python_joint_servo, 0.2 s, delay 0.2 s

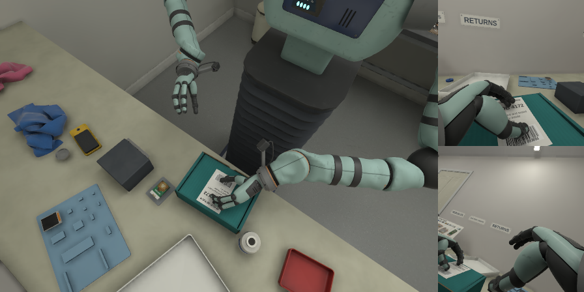R joints -8 62 -41 127 77 33 -35, 344 -182 175, 60 60 -53, 64 2 76, 69, tips 13 -2 104, 17 80 106, 3 80 105. L joints 34 35 -66 99 -4 -38 133, 456 -5 84, 17 -75 -64, -98 -12 -13, 42, tips 14 -13 105, 18 -67 105, 5 -68 104. Torso joints 344. Base. Camera 611 58 638, -42 -22 -88, -55 83 6
right.servo_j([-0.143, 1.076, -0.708, 2.209, 1.349, 0.575, -0.603])
right.gripper.move(0.069)
right.move_thumb(0.013, -0.002, 0.104)
right.move_index(0.017, 0.080, 0.106)
right.move_middle(0.003, 0.080, 0.105)
left.servo_j([0.596, 0.603, -1.146, 1.724, -0.063, -0.665, 2.322])
left.gripper.move(0.042)
left.move_thumb(0.014, -0.013, 0.105)
left.move_index(0.018, -0.067, 0.105)
left.move_middle(0.005, -0.068, 0.104)
torso.move(0.344)
base.move(0.000, 0.000, 0.000)

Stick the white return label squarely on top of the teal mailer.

right.servo_j([-0.144, 1.076, -0.707, 2.212, 1.348, 0.576, -0.605])
right.gripper.move(0.070)
right.move_middle(0.003, 0.081, 0.105)
left.servo_j([0.593, 0.628, -1.142, 1.808, -0.003, -0.736, 2.309])
left.gripper.move(0.043)
left.move_thumb(0.013, -0.011, 0.105)
left.move_middle(0.003, -0.068, 0.105)
